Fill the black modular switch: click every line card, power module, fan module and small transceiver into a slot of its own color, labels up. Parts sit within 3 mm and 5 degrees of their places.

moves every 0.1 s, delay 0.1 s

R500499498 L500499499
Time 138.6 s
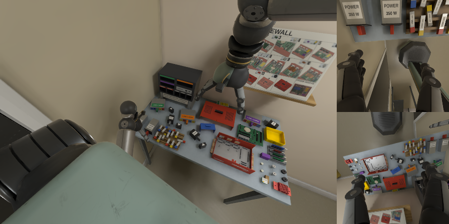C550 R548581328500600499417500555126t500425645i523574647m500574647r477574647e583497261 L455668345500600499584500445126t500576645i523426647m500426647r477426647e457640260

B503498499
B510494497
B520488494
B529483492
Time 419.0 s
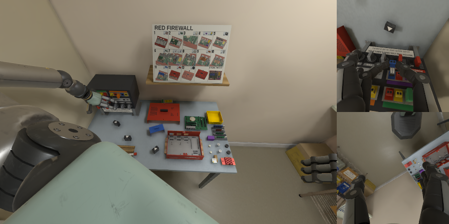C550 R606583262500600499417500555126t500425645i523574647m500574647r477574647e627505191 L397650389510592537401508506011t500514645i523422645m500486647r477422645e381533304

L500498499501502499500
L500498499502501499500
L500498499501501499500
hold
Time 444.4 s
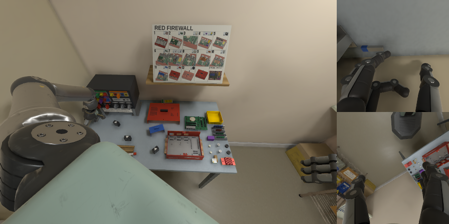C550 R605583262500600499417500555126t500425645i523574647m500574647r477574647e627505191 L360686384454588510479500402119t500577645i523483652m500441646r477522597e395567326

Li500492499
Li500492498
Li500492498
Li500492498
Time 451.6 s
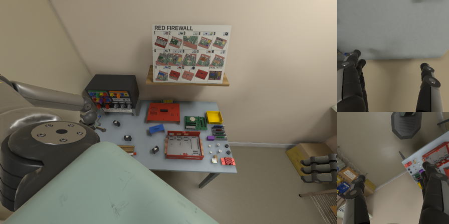C550 R606583262500600499417500555126t500425645i523574647m500574647r477574647e627505191 L374679355454588510479500402126t500576645i523425646m500431646r477422646e383553312

Li500520505m500506500r500520507
Li500520504m500506500r500520505
Li500520503m500506500r500520504
Li500520501m500504500r500520503
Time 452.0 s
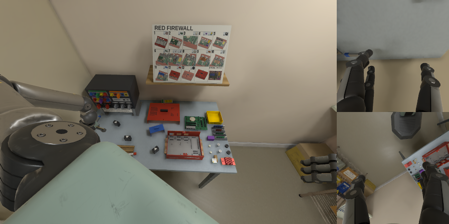C550 R606583262500600499417500555126t500425645i523574647m500574647r477574647e627505191 L374679355454588510479500402121t500576645i523448653m500438647r477450656e383553312

Li500520500r500521501
Li500520499r500518500
Li500520498
L499496498i500519496r500503500
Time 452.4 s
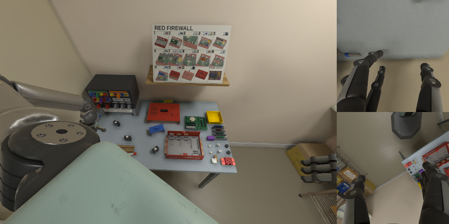C550 R605583262500600499417500555126t500425645i523574647m500574647r477574647e627505191 L374679355454588510479500402118t500576645i523471653m500441647r477477658e383553312

L497493498i500519495
L493495506i500519494
L489499516t500501500i500518493r500499500
L485501526i500517492
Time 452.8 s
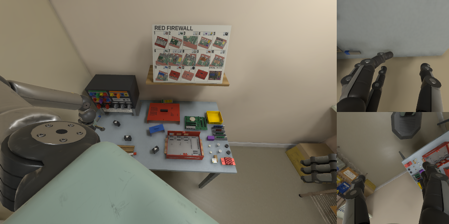C550 R605583262500600499417500555126t500425645i523574647m500574647r477574647e627505192 L371678358454588510479500402118t500576645i523497647m500441647r477478658e383553312

L482502534i500515491r500502500
L480503537i500512492r500503499
L480505539i500508493
L485510536i500506494r500503499
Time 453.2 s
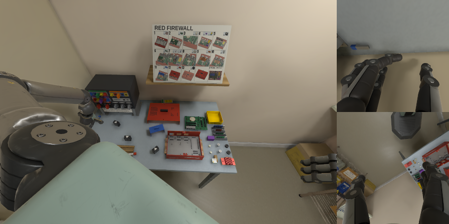C550 R606583262500600499417500555126t500425645i523574647m500574647r477574647e627505191 L363679372454588510479500402119t500577645i523512638m500441647r477481657e386557316

L492515531i500504494r500506498
L497515522i500504494r500508498
L500512515i500503495r500508498
L501506507i500503494r500507497
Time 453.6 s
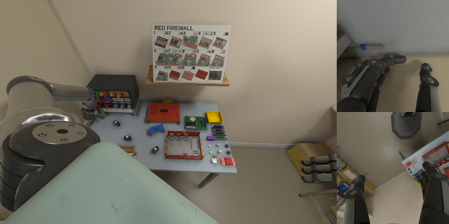C550 R606583262500600499417500555126t500425645i523574647m500574647r477574647e627505191 L360686384454589509479500402119t500577645i523517631m500441647r477488655e393566324

L500502501i500502494r500506498
Li500502494r500505497
Li500502494r500505497
Li500502494r500505497
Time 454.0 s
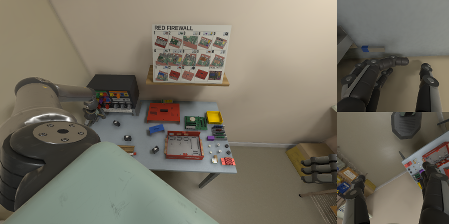C550 R605583262500600499417500555126t500425645i523574647m500574647r477574647e627505191 L360687385454588510479500402119t500577645i523520622m500441647r477496651e396569326

Li500502494r500506497
Li500501494r500506496
Li500501494
Li500501494r500504496
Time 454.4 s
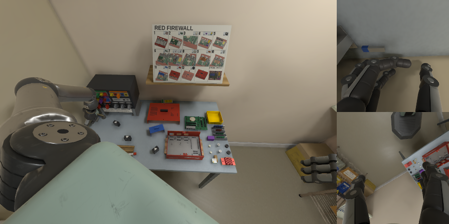C550 R605583262500600499417500555126t500425645i523574647m500574647r477574647e627505191 L360687385454588510479500402119t500577645i523522616m500441647r477503648e396569326

Li500501494r500504496
Li500500494r500504496
Li500500494r500505495
Li500500494r500505495
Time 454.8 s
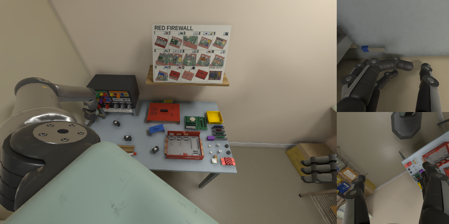C550 R605583262500600499417500555126t500425645i523574647m500574647r477574647e627505191 L360687385454588510479500402119t500577645i523523608m500441647r477508643e396569326

Li500500494r500504495
Li500499494r500504495
Li500499494r500504495
L501499499r500504495
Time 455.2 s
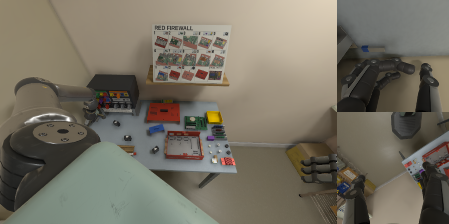C550 R605583262500600499417500555126t500425645i523574647m500574647r477574647e627505191 L360687385454588510479500402119t500577645i523522601m500441647r477513637e396569326

L501504497r500503495
L502510495i500500499r500503495
L501511496r500503495
L501509498r500502495
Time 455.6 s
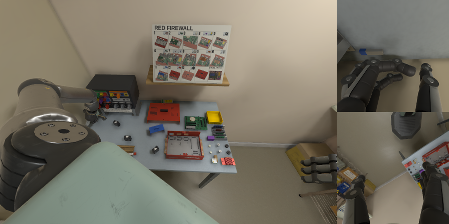C550 R605583262500600499417500555126t500425645i523574647m500574647r477574647e627505191 L360691384454588510479500402119t500577645i523522598m500441647r477517630e396570327

L500507499r500502495
L500507499r500502495
L500507499r500502494
L501507499r500502494
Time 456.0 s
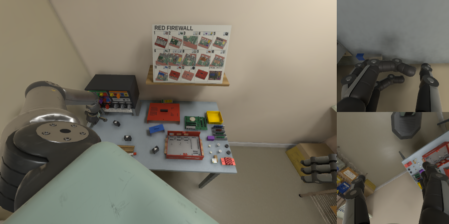C550 R605583262500600499417500555126t500425645i523574647m500574647r477574647e627505191 L360694385454588510479500402119t500577645i523522598m500441646r477520624e398573328

Lr500501494
Lm500501501r500501494
Lm500502502r500501494
Lm500503503r500501494
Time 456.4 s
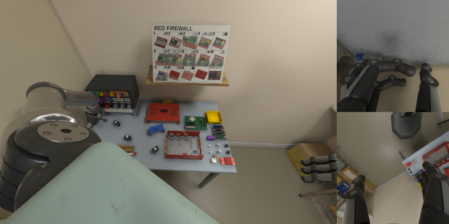C550 R605584262500600499417500555126t500425645i523574647m500574647r477574647e627505192 L360695385454588511480502402120t500577645i523522598m500440646r477522616e398574328

L501505498m500504503r500501494
L503504494r500500494
L506504490r500500494
L509504487m500506501r500500494
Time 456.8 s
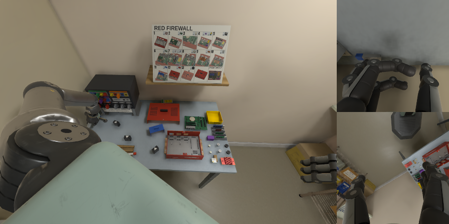C550 R605584262500600499417500555126t500425645i523574647m500574647r477574647e627505192 L360695384454588512480503402121t500577645i523522598m500438647r477523609e397573328

L511504484m500507500r500500494
L512503482m500507500r500500494
L510502481r500499494
L508500483m500507500r500499495
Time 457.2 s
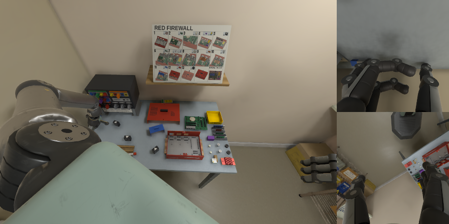C550 R605583262500600499417500555126t500425645i523574647m500574647r477574647e627505191 L365696378454588511479501402118t500577645i523522598m500442647r477523602e395571325

L508499483m500501500
L509498483t500499500m500498500
L509498484m500496500
L509499484
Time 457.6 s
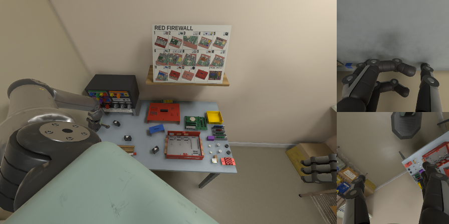C550 R605583262500600499417500555126t500425645i523574647m500574647r477574647e627505191 L369696370454588510479500402115t500575645i523522598m500443647r477522598e392568323

L509499484
L509499484
L508498485
L506492489
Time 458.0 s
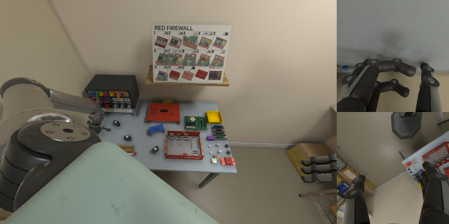C550 R605583262500600499417500555126t500425645i523574647m500574647r477574647e627505191 L372696365454588510479500402116t500575645i523522598m500442647r477522598e391566322

L504484493
L502479497
L501479498
L500486499
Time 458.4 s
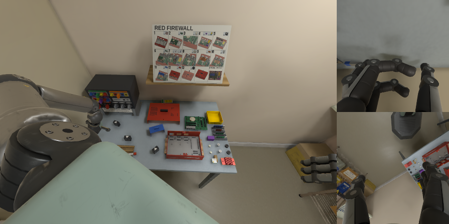C550 R605583262500600499417500555126t500425645i523574647m500574647r477574647e627505191 L374689363454588510479500402117t500576645i523522598m500442647r477522598e388562320

hold
hold
hold
hold
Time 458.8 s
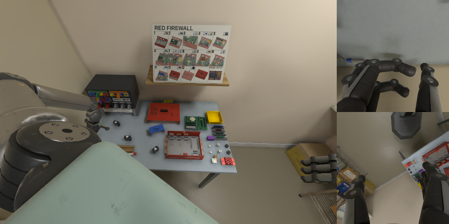C550 R605583262500600499417500555126t500425645i523574647m500574647r477574647e627505191 L374687363454588510479500402117t500576645i523522598m500442647r477522598e387560318

Lt500495500i500490523m500490500r500490523
Lt500500499i500439552m500489500r500439552
Lt500501500i500377528m500488500r500377528
Lt500502500m500492500
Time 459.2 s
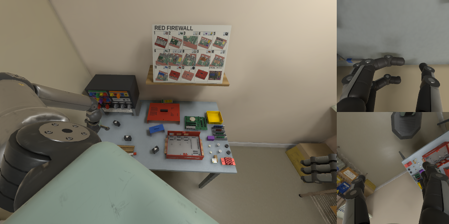C550 R605583262500600499417500555126t500425645i523574647m500574647r477574647e627505191 L374687363454588510479500402124t500573645i523497638m500432647r477497638e387560318

Lt500501500
hold
Li500492493r500493494
Li500497497
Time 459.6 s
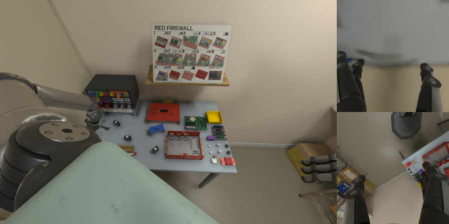C550 R605583262500600499417500555126t500425645i523574647m500574647r477574647e627505191 L374687363454588510479500402126t500575645i523399630m500426647r477399631e387560318

hold
L500497498t500499500m500502500r500499499
L500492493500501500500t500495500m500506500
L500488489500504500500t500492500m500509500
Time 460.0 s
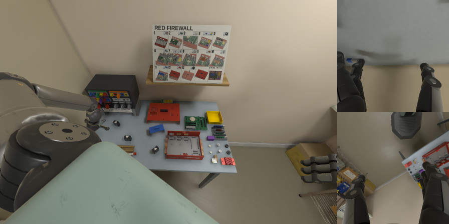C550 R605583262500600499417500555126t500425645i523574647m500574647r477574647e627505191 L374686362454588510479500402126t500574645i523398629m500427647r477398629e387560318

L500490493500509500500t500490499m500510499
L500495502499515499500t500490499m500510499
L500499511499521499500t500491499m500510499
L499502517499527498500t500493500m500510500
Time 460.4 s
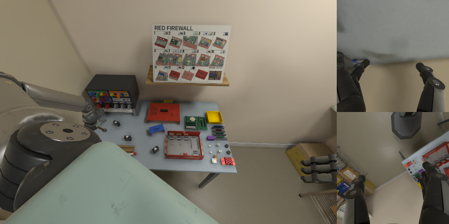C550 R605583262500600499417500555126t500425645i523574647m500574647r477574647e627505191 L374683362457589517462499408105t500563645i523398629m500440647r477397629e385555315

Re500500502 L499503519499530498500t500494500m500510500e495496492
L499503520499532498500t500494500m500511500
L500502522499533498500t500493500m500512496
L498502520499533498500t500492500m500512492
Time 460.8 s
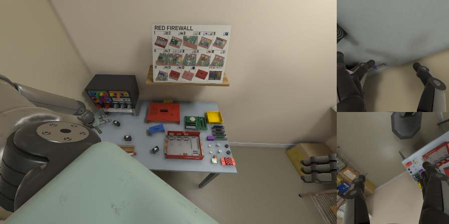C550 R605583262500600499417500555126t500425645i523574647m500574647r477574647e627505191 L374685372471590532425499434086t500556645i523397629m500452647r477397629e383553312

L499503520499530498500t500491500m500505496
L498504521499526499500t500491498m500504494
L494509524500518499500t500491495m500502496
L490513526500511499500t500491492
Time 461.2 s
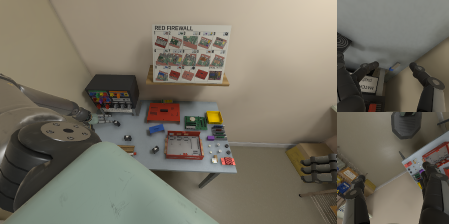C550 R606583262500600499417500555126t500425645i523574647m500574647r477574647e627505191 L373688382488591539405500469067t500547644i523397629m500462639r477397629e384555314

L490512523t500493496m500505497
L492509515t500490502i500504504m500516495r500504503
L496507507t500483502i500507507m500526491r500506505
L499504502t500482500m500523492r500506505
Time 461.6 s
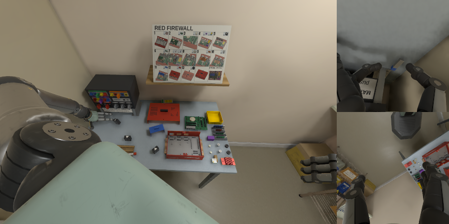C550 R606584262500600499417500555126t500425645i523574647m500574647r477574647e627505191 L369693390492592539403502476047t500537641i523395627m500472634r477400631e388563319

Lt500507501i500501500m500491498r500497497
Lt500509494i500499499m500479506r500495496
Lt500512494m500478507
Lm500488505
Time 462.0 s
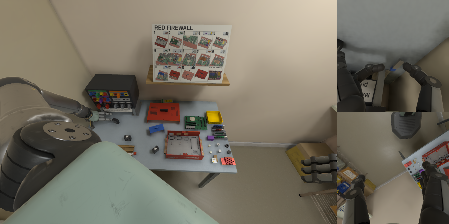C550 R606583262500600499417500555126t500425645i523574647m500574647r477574647e627505191 L369693391491591539403501475045t500534639i523398630m500471633r477398630e389564319

hold
L500499500
L497501505t500501500
L495502510501501500500
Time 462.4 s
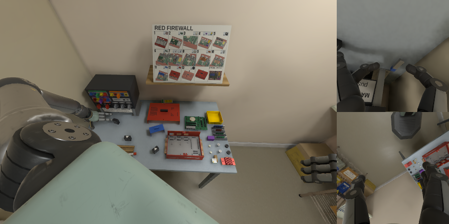C550 R606583262500600499417500555126t500425645i523574647m500574647r477574647e627505191 L369693391491591539403501475057t500538635i523397629m500464637r477397629e389564319

L495504510
L496505509
L498507506
L500507503
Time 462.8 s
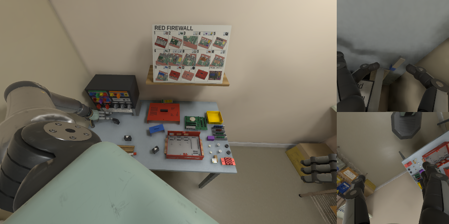C550 R606583262500600499417500555126t500425645i523574647m500574647r477574647e627505191 L367696396491591540403501476057t500538635i523397629m500464637r477397629e392569322

L500504500
hold
hold
hold
hold
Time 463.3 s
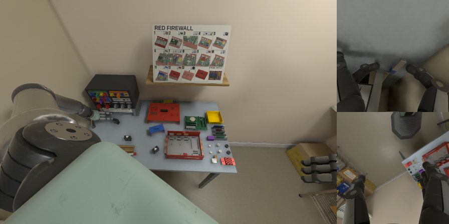C550 R606583262500600499417500555126t500425645i523574647m500574647r477574647e627505191 L367698396491591540403501476057t500538635i523397629m500464637r477397629e393572323

L500501498t500498498m500502498
L501503496500499500500t500495494m500505494
L501504495t500492494m500508494
L501503495500499500500t500490496m500510496
L501502496m500510499
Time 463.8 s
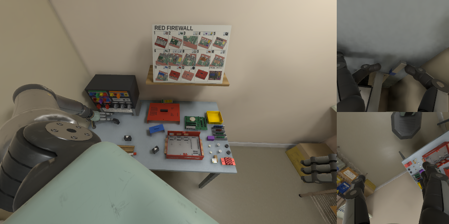C550 R606583262500600499417500555126t500425645i523574647m500574647r477574647e627505191 L367699395491591540403501475045t500532630i523397629m500470631r477397629e393573323

L501502497m500505500
Lt500496500m500505500
Lt500494501m500505500
Lt500495499i500503503m500507497r500501501
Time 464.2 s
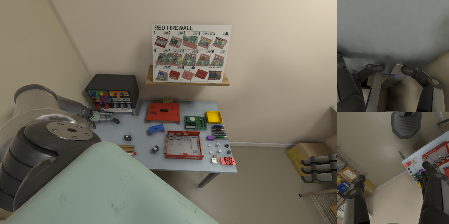C550 R606583262500600499417500555126t500425645i523574647m500574647r477574647e627505191 L367700395491591540404502474032t500526629i523396628m500477631r477397629e394573323

Lt500489495i500506505m500516491r500504503
Lt500483491m500524484r500507506
Li500506506m500521488r500506505
L501501498t500503502i500501501m500490507r500497497
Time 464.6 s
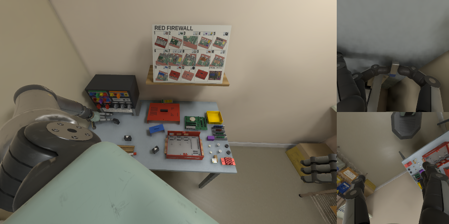C550 R606583262500600499417500555126t500425645i523574647m500574647r477574647e627505191 L367700395491591540404502474010t500518626i523397628m500490624r477401632e394573323

Lt500504502m500487509
Lt500505502m500482511
Lm500492504
Lm500499500
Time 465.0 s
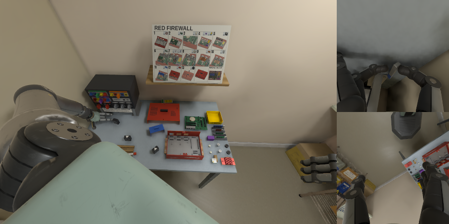C550 R605584262500600499417500555126t500425645i523574647m500574647r477574647e627505191 L366700395491591540404502474022t500520629i523396628m500481631r477399630e393573323

Lm500503499
Lt500499500i500503502m500503499
Li500503503m500502499
hold
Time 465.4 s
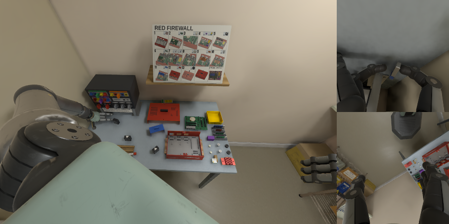C550 R606583262500600499417500555126t500425645i523574647m500574647r477574647e627505191 L367700395491591540404502474025t500522630i523396628m500480631r477398629e394573323

Li500503503
Lt500498500i500502502m500503500
L500500500t500495500m500505500
L499499501i500501501m500505500
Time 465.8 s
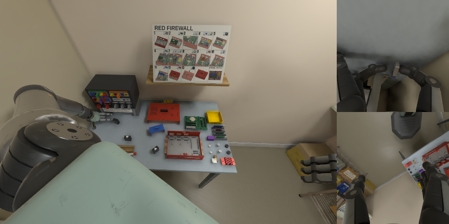C550 R606583262500600499417500555126t500425645i523574647m500574647r477574647e627505191 L367700395491591540404502474022t500521630i523396628m500481631r477398629e394573323

L499499502t500495499m500505500
L499499502500500501500t500496499m500505500
Lm500505500
Lt500497500m500505500
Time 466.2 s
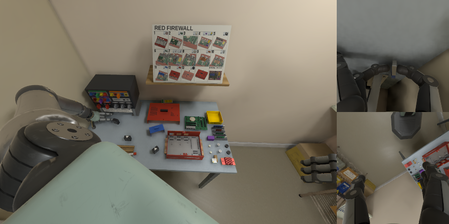C550 R606583262500600499417500555126t500425645i523574647m500574647r477574647e627505191 L366700396491591540403502474010t500516629i523395627m500488631r477398629e394574323

Lt500496500m500505500
Lt500501500m500501500
Lt500499498i500503502m500503497r500501501
Lt500498497i500506505m500506495r500504503
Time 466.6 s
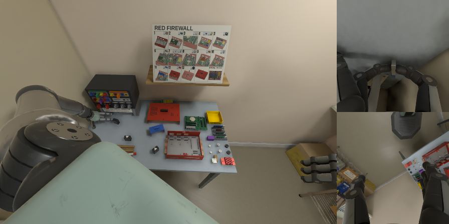C550 R605583262500600499417500555126t500425645i523574647m500574647r477574647e627505191 L366700396491591540403502474006t500515629i523396627m500491632r477398629e394574323

Li500507506m500506496r500506505
L499498499t500497498i500506505r500506505
L499495498i500506505r500506505
L500492497i500506505r500507505
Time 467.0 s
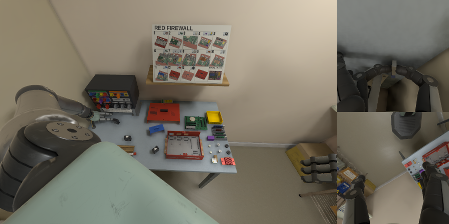C550 R605583262500600499417500555126t500425645i523574647m500574647r477574647e627505191 L366699396491591540403502474005t500514628i523398629m500492630r477404634e394574323

L500490494500501500500t500497499i500506505r500507504
L500487490500503500500t500498500i500506505m500503499r500507504
L501485485500504500500t500499500i500506505m500502500r500506504
L501482483500505500500i500507505r500502502
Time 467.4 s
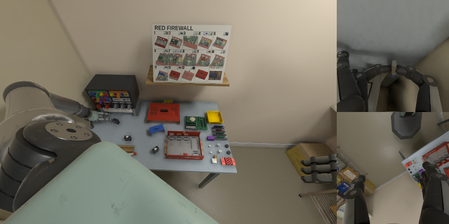C550 R606583262500600499417500555126t500425645i523574647m500574647r477574647e627505191 L366695393492591540403501477005t500514628i523405635m500492630r477412639e391569321

L502478482500506500500
L503476483500507499500t500498499i500502501m500504498r500498499
L502477485500506499500i500501500
L502482488500505500500
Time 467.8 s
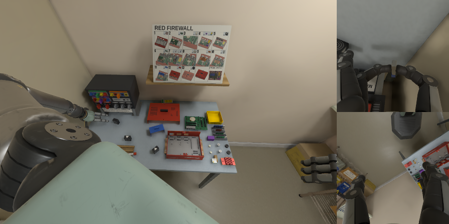C550 R606583262500600499417500555126t500425645i523574647m500574647r477574647e627505191 L367686386496591540401502486005t500514628i523410639m500491631r477412640e385558316

L501489493r500498499
hold
Li500499500
hold
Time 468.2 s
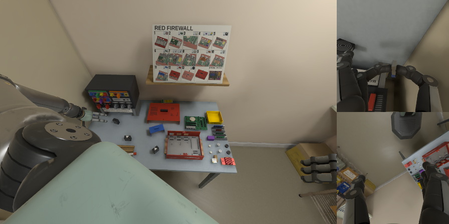C550 R606583262500600499417500555126t500425645i523574647m500574647r477574647e627505191 L367682384497591540401501489005t500514628i523411639m500492631r477410639e383553313

hold
hold
hold
L509501494499508499500
L518503490498517498500
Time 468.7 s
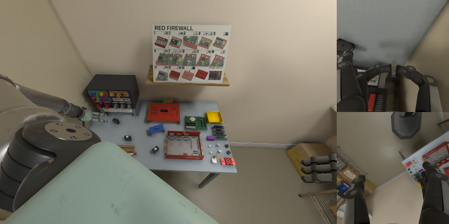C550 R606583262500600499417500555126t500425645i523574647m500574647r477574647e627505191 L367683384497591540401502489005t500514628i523410639m500492631r477410639e383553313

L525505487497524498500
L527506485496530498500
L525505485495533498500
L521504485495534498500t500497499i500501500m500504498
